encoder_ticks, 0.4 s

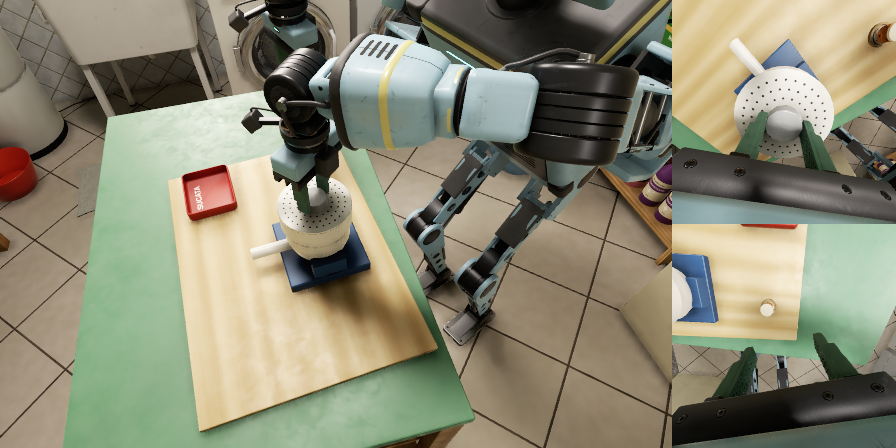R joints 146 49 -90 115 -67 100 -112, 429 -217 1054, 1 0 -100, 0 -100 0, 72. L joints 150 7 -114 77 124 -80 172, 538 9 1003, 0 1 -100, -93 -36 -1, 42. Torso joints 361. Base. Camera 752 424 1536, -32 -52 -80, -83 56 -4
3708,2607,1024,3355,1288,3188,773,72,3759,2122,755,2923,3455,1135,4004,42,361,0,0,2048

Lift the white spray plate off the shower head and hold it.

3709,2607,1024,3355,1288,3188,773,72,3762,2125,762,2917,3461,1124,4003,32,361,0,0,2048
